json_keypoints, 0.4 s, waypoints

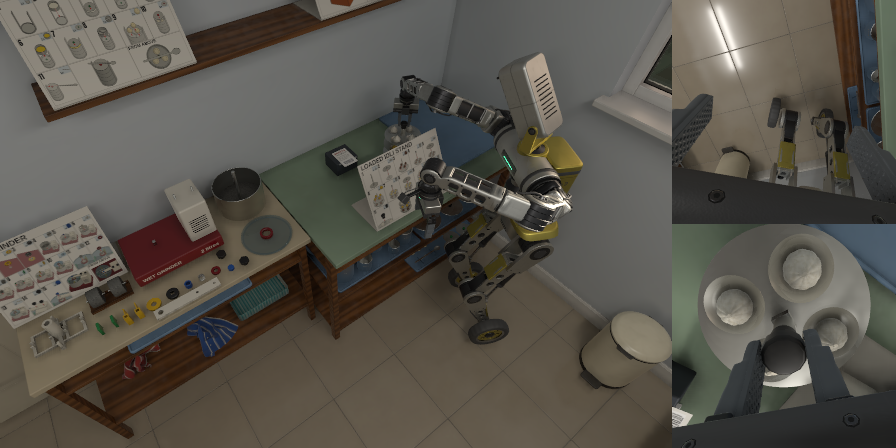R 362 -505 993, 0 0 -100, -96 28 0, 32. L 490 231 1166, 0 0 -100, 0 -100 0, 110. Base. Camera 839 1038 2154, -6 -64 -76, -99 12 -3
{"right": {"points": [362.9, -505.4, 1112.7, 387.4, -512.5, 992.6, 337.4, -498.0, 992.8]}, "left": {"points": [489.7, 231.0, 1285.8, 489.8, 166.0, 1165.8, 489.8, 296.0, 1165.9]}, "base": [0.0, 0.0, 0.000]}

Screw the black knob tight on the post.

{"right": {"points": [361.6, -506.4, 1110.6, 366.1, -514.8, 990.6, 357.0, -497.0, 990.7]}, "left": {"points": [489.6, 230.8, 1285.7, 489.7, 165.9, 1165.7, 489.7, 295.9, 1165.8]}, "base": [-0.3, 0.0, 0.000]}
